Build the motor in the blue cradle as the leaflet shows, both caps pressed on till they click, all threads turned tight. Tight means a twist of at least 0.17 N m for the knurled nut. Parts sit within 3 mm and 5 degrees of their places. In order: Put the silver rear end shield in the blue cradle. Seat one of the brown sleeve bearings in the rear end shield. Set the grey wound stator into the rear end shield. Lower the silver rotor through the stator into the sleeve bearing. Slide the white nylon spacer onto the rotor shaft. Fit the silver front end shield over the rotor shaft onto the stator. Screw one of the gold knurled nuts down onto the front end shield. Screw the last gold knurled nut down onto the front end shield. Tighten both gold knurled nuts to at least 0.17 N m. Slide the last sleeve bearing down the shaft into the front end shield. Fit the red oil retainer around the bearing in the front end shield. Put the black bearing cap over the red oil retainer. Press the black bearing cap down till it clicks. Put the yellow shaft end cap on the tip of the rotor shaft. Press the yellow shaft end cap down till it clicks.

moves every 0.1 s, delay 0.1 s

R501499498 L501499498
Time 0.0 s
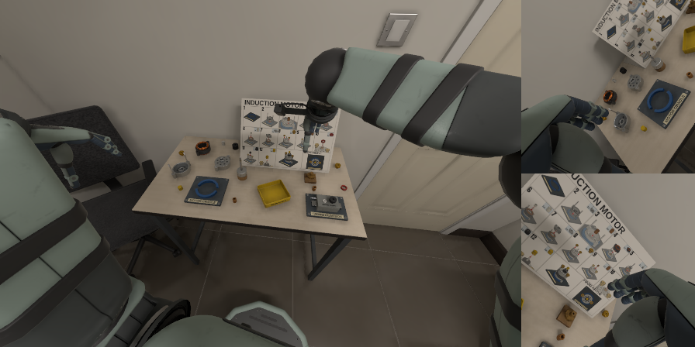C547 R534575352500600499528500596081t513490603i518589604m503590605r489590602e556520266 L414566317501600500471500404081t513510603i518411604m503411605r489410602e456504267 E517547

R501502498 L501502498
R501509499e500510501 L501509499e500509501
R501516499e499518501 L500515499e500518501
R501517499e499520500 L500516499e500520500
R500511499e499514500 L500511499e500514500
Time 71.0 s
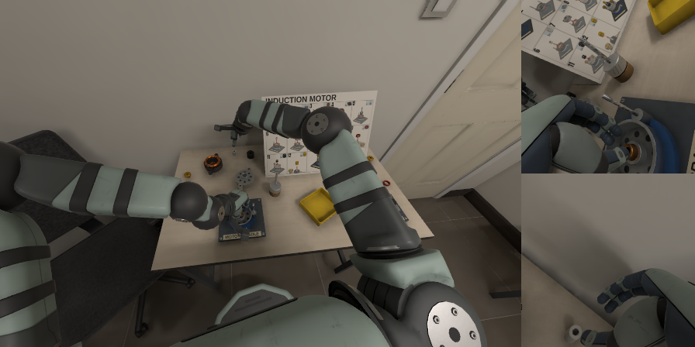C551 R472621391474597497489500599032t513517604i520562605m505561605r492534556e532552317 L487625313501600504460505408018t513475604i520445605m505445605r492466555e421537278 E484551

L500499499
hold
R501499498 L499498500t500502500i500498500m500498499
R507490491500500499500 L497491500500499500500t500505500i500495500m500495499e494499496
R514480483501501497500 L491484500500497500500t500508500i500492500m500492500e490495491
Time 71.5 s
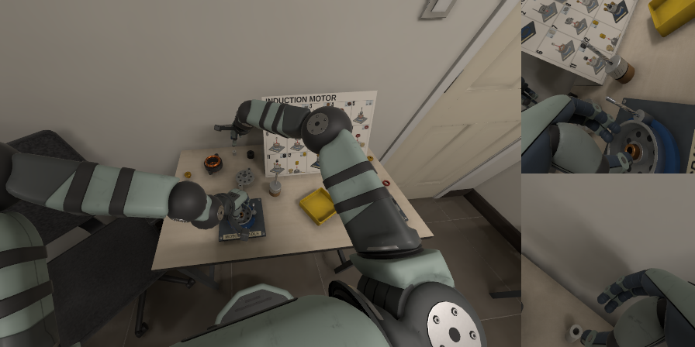C551 R472620390475597497489500599032t513517604i520562605m505561605r492534556e534550316 L486624313501600504460505408023t513479604i520443605m505443605r492466556e420537277 E484551

R522476474501501495500 L479485501500491500500t500510500i500490500m500490500
R528477468500501494500 L469491504500486500500t500511500i500489500m500489500
R531479465500502493500 L465497510499483501500t500512500i500489500m500489500
R531480465500502493500 L466500517499482501500t500512500i500489500m500489500
R530480466500502493500 L471501524500482500500t500512500i500489500m500489500
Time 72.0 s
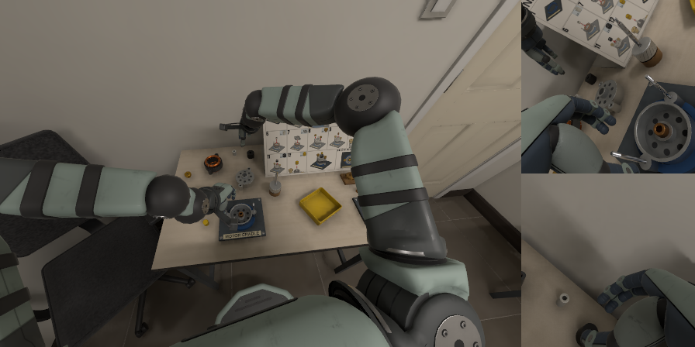C550 R486609376484599499492499600032t513517604i520562605m505561605r492534556e547534310 L473618317500600504480504402054t513494604i520427605m505427605r492466556e415534272 E484551

R531479465500501492500 L476502530500482500500t500511500i500489500m500489500
R531479465500501492500 L481502533499482501500t500511499i500491500m500489500e508508511
R531481466500502493500 L485501534500483501500i500493499m500492500
R528485469500502494500 L487501536500483500500
R523490474500501495500 L489501536500483500500
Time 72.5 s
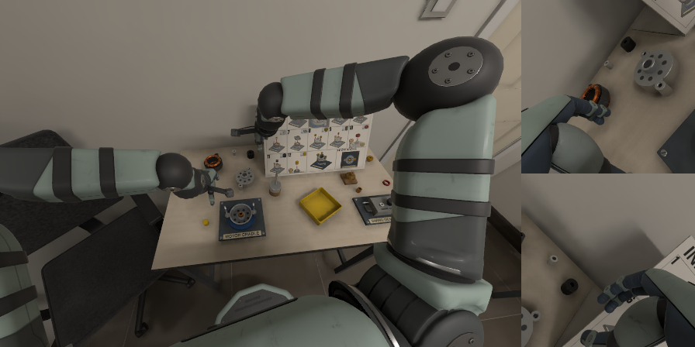C550 R502599359497600501495499600032t513517604i520562605m505561605r492534556e558521299 L462619334499600502513503401081t513510603i520412605m505411605r492466556e419537277 E484551

R513495485 L490501537500482500500
L491501538500482501500
R500500499 L491501538500483500500
L491501538500483500500
L491500537500483500500
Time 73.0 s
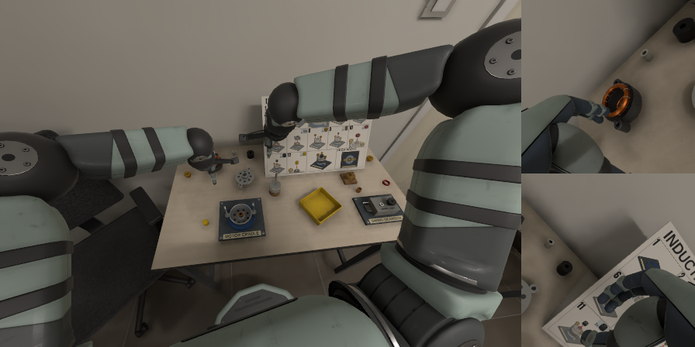C551 R507597354500600500496500600032t513517604i520562605m505561605r492534556e560519297 L457620354499600500543501410081t513510603i520411604m505410605r492466556e433543285 E484551

L492501536501483500500
L492504532501485500500
L494505525501489500500
L496503514501494500500
L498500504
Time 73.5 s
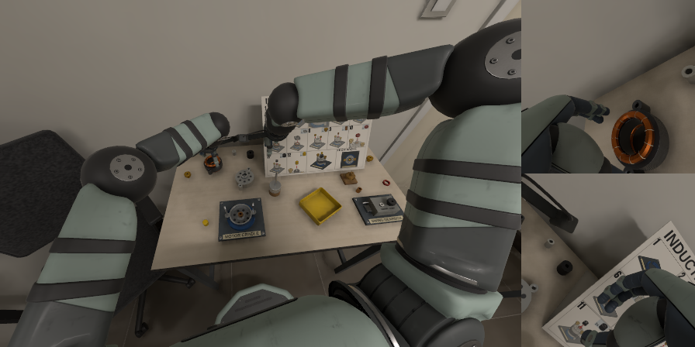C551 R507597353500600500495500600032t513517604i520562605m505561605r492534556e560519297 L454623370500600499565500424081t513510603i520411604m505410605r492466556e451556291 E484551

hold
hold
hold
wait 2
R499500499 L498499498
hold
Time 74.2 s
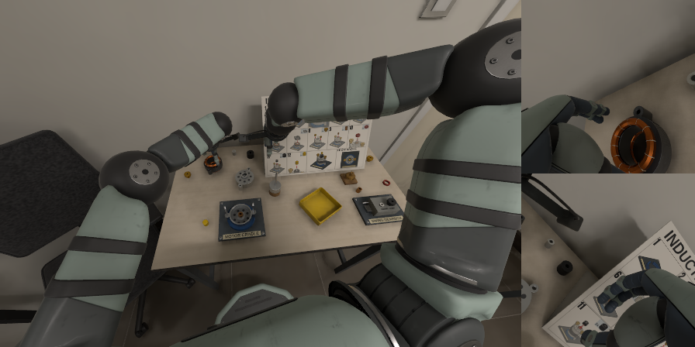C551 R507597353500600500495500600032t513517604i520562605m505561605r492534556e560519297 L454623371500600500565500424081t513510603i520411604m505410605r492466556e451556291 E484551

hold
R499499499
hold
L500506499
L499518501
L499526502
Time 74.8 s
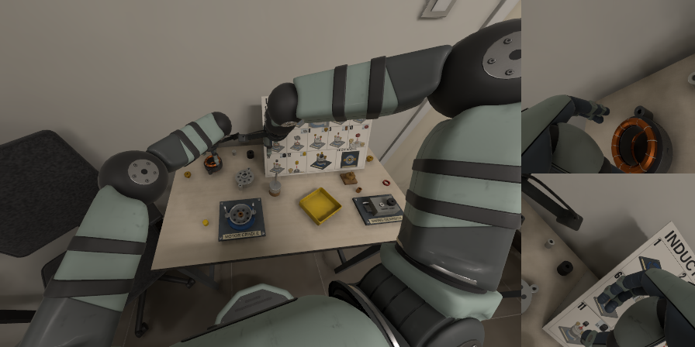C550 R507597354500600500495500600032t513517604i520562605m505561605r492534556e560519297 L453625372500600500565500424081t513510603i520411604m505410605r492466556e451558292 E484551

L499525501
L500518500
hold
hold
hold
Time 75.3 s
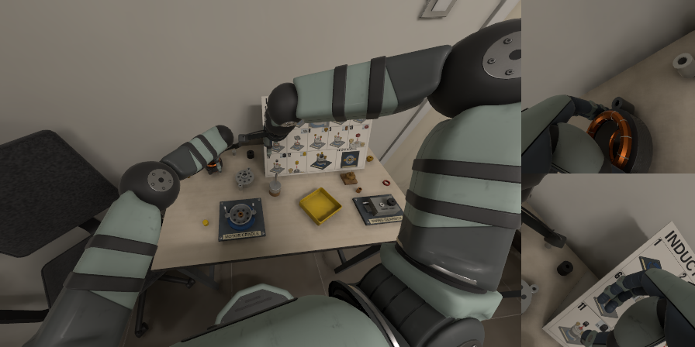C551 R507597354500600500495500600032t513517604i520562605m505561605r492534556e560519297 L453634373500600500565500424081t513510603i520411604m505410605r492466556e452564292 E484551

hold
Lt500499500i500502500m500502500
Lt500496501i500505501m500505500
Lt500495501i500505501m500505500
Lt500492501i500507501m500505500
Lm500505500
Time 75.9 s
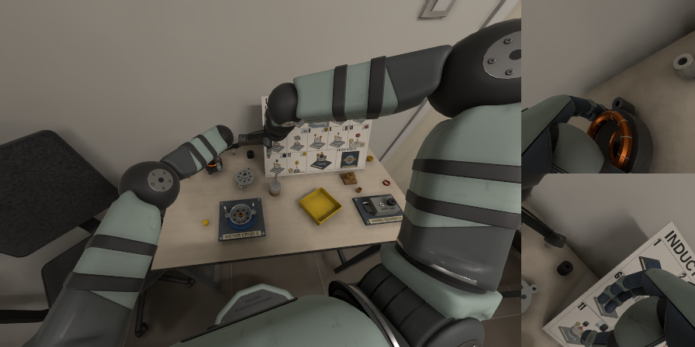C551 R507597354500600500495500600032t513517604i520562605m505561605r492534556e560519297 L453634373500600500565500424078t513506604i520416605m505415605r492466556e452563292 E484551

Lt500495500i500504500m500505500
Lt500501500i500499500m500505500
Lm500501500
Lt500486501i499506501m500505500r500500499
Lt501473500i499513501m500511500r500500497
Lt501464497i499517500m500517498
Lm500517498
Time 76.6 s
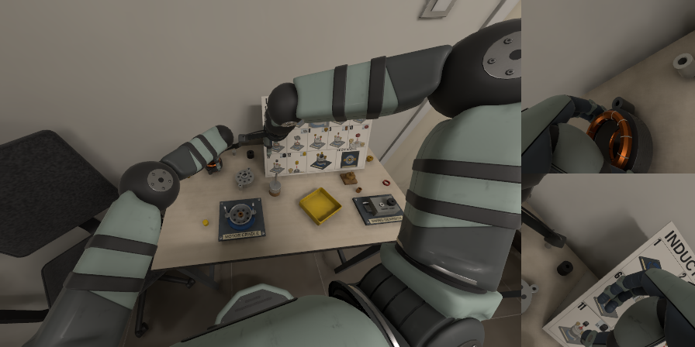C551 R507597354500600500495500600032t513517604i520562605m505561605r492534556e560519297 L453634373500600500565500424068t513501605i520420606m505420605r492466554e452563293 E484551

Li499517500m500518498r500500498
L499499498r500500498
Lr500500498
hold
L499498497r500500498
L501491493500503500500
L504484488500507500500
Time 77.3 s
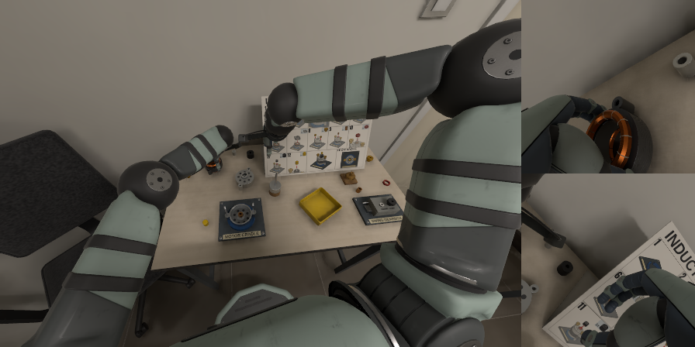C551 R507597354500600500495500600032t513517604i520562605m505561605r492534556e560519297 L454634371500600499564500423067t513500605i520420605m505420605r492466550e451562292 E484551

L508478480501512500500r500499498
L512476473500516500500e468469490
L514478469500518500500
L514481469500518500500
L515484469500518500500t502467497r499499499
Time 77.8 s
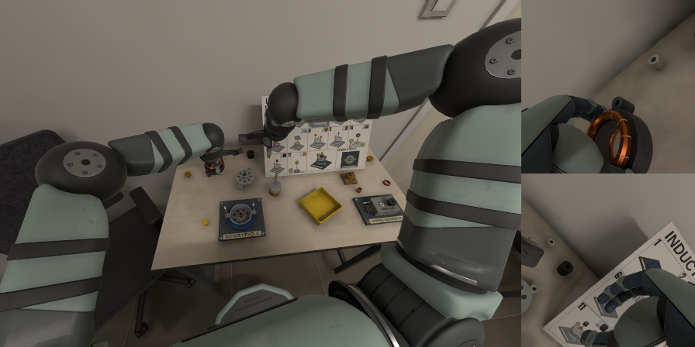C551 R507597353500600500495500600032t513517604i520562605m505561605r492534556e560519297 L460624359499600501541501409067t513500605i520420605m505420605r492465548e435546287 E484551

L515484470499518500500
L516483470499519500500
L515483470500518499500
L516483470500518499500
L515484471500518500500
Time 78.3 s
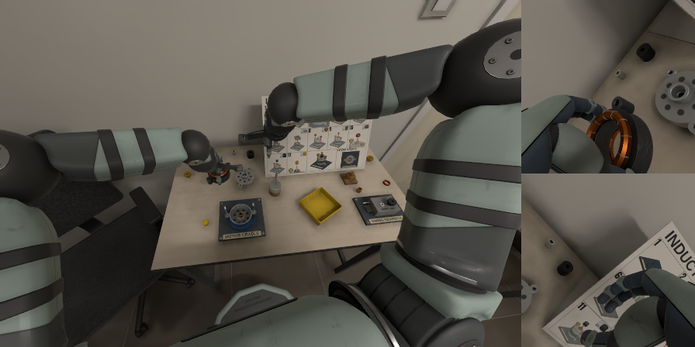C551 R507597354500600500495500600032t513517604i520562605m505561605r492534556e560519297 L468617344499600501508501400067t513500605i520420605m505420605r491464547e425536279 E484551

L516483471500519500500
L516484471500518500500e484493488
L517483471499518500500e485494489
L517483472499518500500e487494488
L517483472500518499500e489493487
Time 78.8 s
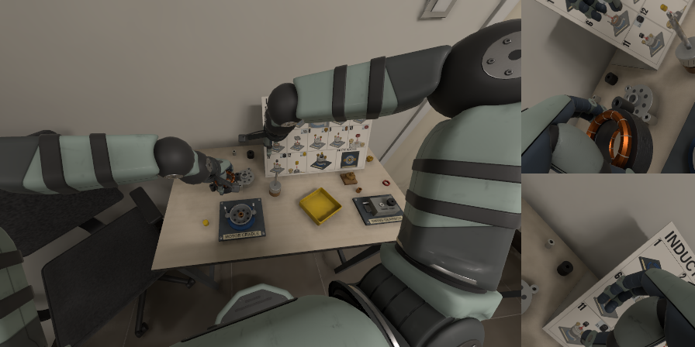C551 R507598354500600500495500600032t513517604i520562605m505561605r492534556e560520297 L476609329499600501475501403067t513500605i520420605m505420605r491464547e418531272 E484551

L518484471500519499500
L518485470500519499500
L517490471500517500500
L514502477500512500500
L510512484500506500500
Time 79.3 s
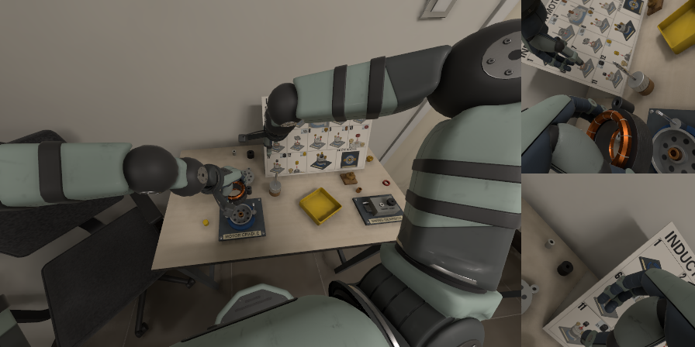C550 R507597354500600500495500600032t513517604i520562605m505561605r492534556e560520297 L484605315500600502447502415067t513500605i520420605m505420605r491464547e414529267 E484551

L505511491
hold
L500498498
hold
L500498499
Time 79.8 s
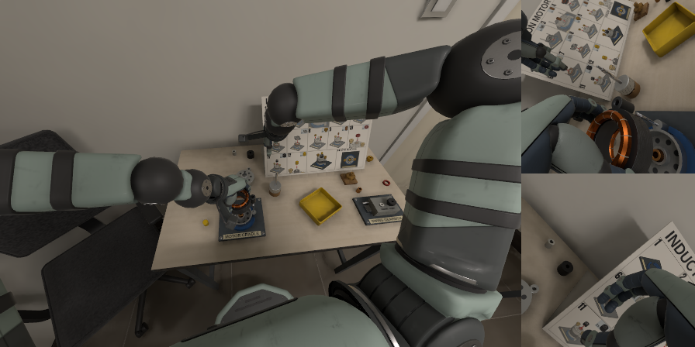C550 R507597354500600500495500600032t513517604i520562605m505561605r492534556e560520297 L485609313500600502446501416067t513500605i520420605m505420605r491464547e414530268 E484551

L500503500
L500508500500500501500
L500509500
L500506499501500501500
L500503499
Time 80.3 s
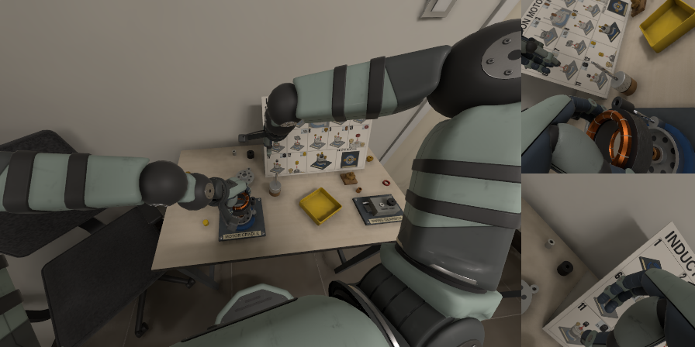C551 R507597354500600500495500600032t513517604i520562605m505561605r492534556e560520297 L485613314499600502446501416067t513500605i520420605m505420605r491464547e415531270 E484551

L500503498t500467497
hold
hold
L500498499
hold
L500499499
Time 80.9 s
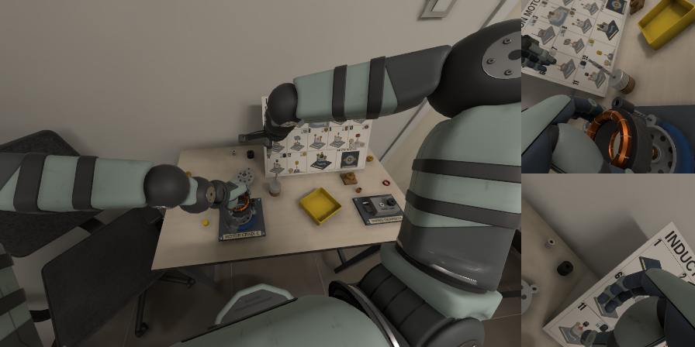C551 R507597354500600500495500600032t513517604i520562605m505561605r492534556e560520297 L485615314498600502446501416067t513500605i520420605m505420605r491464547e416532271 E484551

L500503499
L500509498
L500513498
L500515499
L500515499
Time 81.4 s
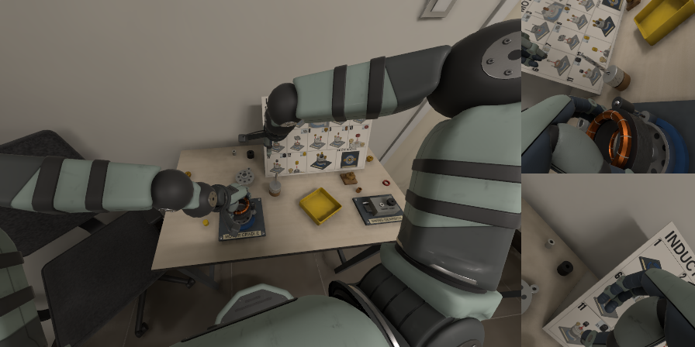C551 R507597354500600500495500600032t513517604i520562605m505561605r492534556e560520297 L485621314498600502446501416067t513500605i520420605m505420605r491464547e416536274 E484551

L500515498
L501512498e500513508
L501508499
L500503499
hold
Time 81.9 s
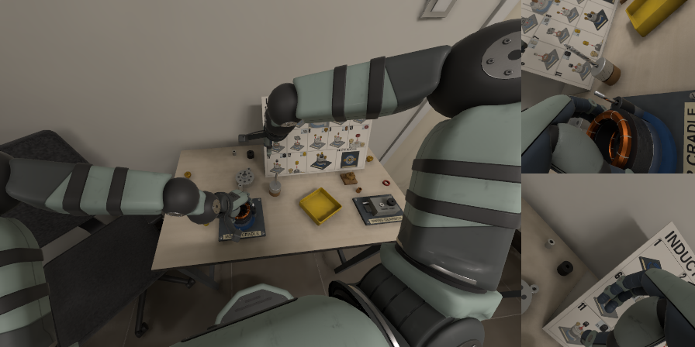C551 R507598354500600500495500600032t513517604i520562605m505561605r492534556e560520297 L486627314499600503446501416067t513500605i520421605m505420605r491464547e417541278 E484551

hold
L500500498t501483500i499509501m500509500
Lt501500500i500501500m500501500
Lt500501500i500499500m500499500
hold
Li500499500m500499500
Lt500500501i500499500m500499500
Lt500504500i500495500m500495500
Lt501509498i500493499m500491500r500501504
Lt501509497i499494499m500493500
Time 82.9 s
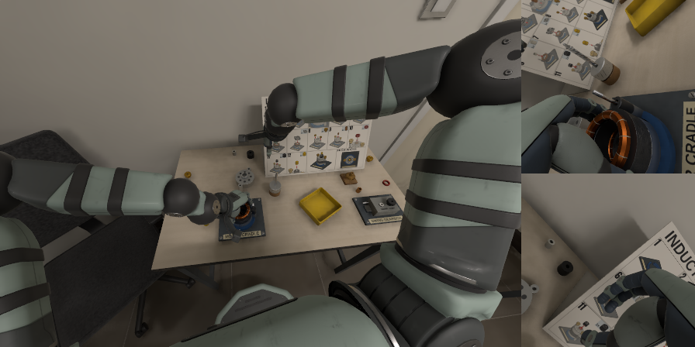C550 R507598354500600500495500600032t513517604i520562605m505561605r492534556e560520297 L486627314499600503446501416078t512506605i521414605m505415605r491464547e417541278 E484551

Lt500505498m500497500r501501504
Lt500501500r501501504
Li500501500r500501504
hold
Lr500500502
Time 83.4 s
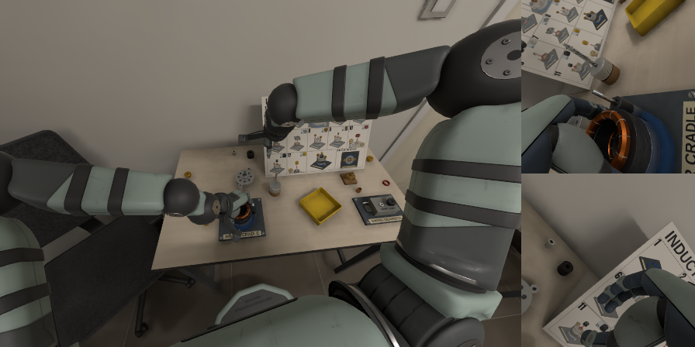C550 R507598354500600500495500600032t513517604i520562605m505561605r492534556e560520297 L486627314498600503446501416081t513511603i520411604m505410605r492466554e417541278 E484551

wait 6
L500499500
hold
hold
hold
R504502495500495506500e523509503 L500489499t500496501i500508501m500504500
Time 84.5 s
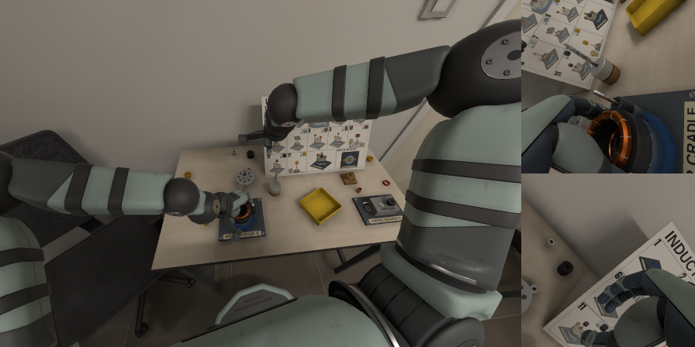C550 R507597354500600500495500600032t513517604i520562605m505561605r492534556e560520297 L486627314498600503446501416081t513511603i520411604m505410605r492466555e417541278 E484551

R507504491499489511500 L498478499500499500500t500493501i500511501m500507500
R511505489498486514500 L486474500500495500500t500490501i500513501m500510500
R510505489498486514500 L469477500499491500500t500490500i500501500m500511500
R508506489497487513500 L454484501499487500500t499490500m500511500
R506506489496487513500 L446490502500484499500t499495500i500502500m500503500
